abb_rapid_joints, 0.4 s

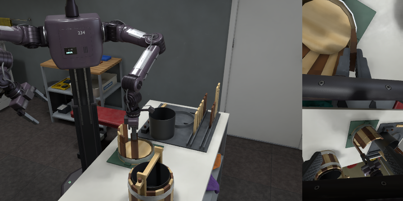R joints 117 41 -128 81 -57 55 73, 537 -187 1215, -18 54 -82, -86 32 40, 110. L joints 87 36 -112 81 -66 1 30, 529 216 1002, 0 0 -100, 97 -26 0, 9. Torso joints 921. Base. Camera 1660 -6 1778, -86 24 -45, 27 96 -1
T_ROB_R: MoveAbsJ [117.3,41.4,-127.7,81.1,-57.4,54.7,72.9], vmax, fine, tool0;
T_ROB_R: g_MoveTo 110.0;
T_ROB_L: MoveAbsJ [86.9,36.1,-111.5,80.9,-66.3,0.9,30.4], vmax, fine, tool0;
T_ROB_L: g_MoveTo 8.7;
Set_torso [921.3];
Set_base [0.0,0.0,0.0];

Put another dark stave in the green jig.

T_ROB_L: MoveAbsJ [84.8,35.1,-112.0,78.7,-64.4,0.4,29.4], vmax, fine, tool0;
T_ROB_L: g_MoveTo 0.4;
